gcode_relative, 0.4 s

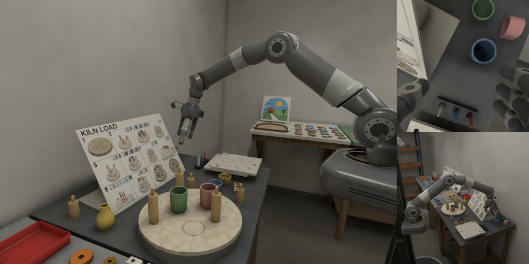R 796 107 146, 22 16 -96, 62 -79 1, 99, tips 0 -62 176, 30 60 178, 0 60 178, -30 60 178. Base. Camera 16 852 441, 65 -72 -24, -74 -68 2

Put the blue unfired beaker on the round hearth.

G91 G1 X64.2 Y0.5 Z-26.8 A2.8 B-2.6 C5.9 S99.4
